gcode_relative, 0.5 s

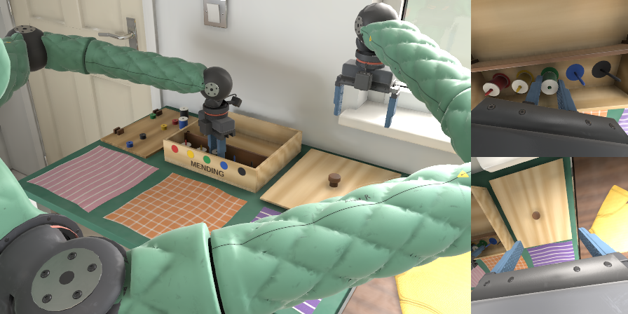R 828 -320 233, 0 0 -100, 0 -100 0, 110. L 763 50 47, 0 0 -100, -34 -94 0, 29. Base. Camera -142 -595 671, 73 47 -50, 54 -84 0

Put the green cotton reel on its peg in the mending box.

T2 G91 G1 X0.0 Y0.2 Z-7.1 A0.0 B0.0 C0.0 S23.0
